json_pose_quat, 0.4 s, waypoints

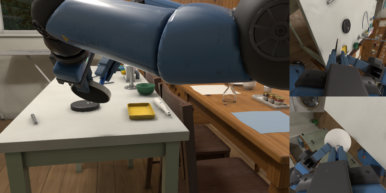R 636 -112 157, 20 63 -75, -16 -73 -66, 11. L 650 -51 143, 34 -68 -65, 5 -67 74, 15. Camera 287 417 266, 39 -88 -26, -91 -41 0
{"right": {"position": [0.636, -0.112, 0.157], "rotation": [0.349, -0.928, 0.111, -0.064], "gripper": 0.011}, "left": {"position": [0.650, -0.051, 0.143], "rotation": [0.393, 0.903, 0.094, 0.146], "gripper": 0.015}}

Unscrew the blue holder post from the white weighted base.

{"right": {"position": [0.635, -0.110, 0.158], "rotation": [0.389, -0.849, -0.288, -0.213], "gripper": 0.000}, "left": {"position": [0.649, -0.050, 0.146], "rotation": [0.399, 0.900, 0.096, 0.147], "gripper": 0.000}}
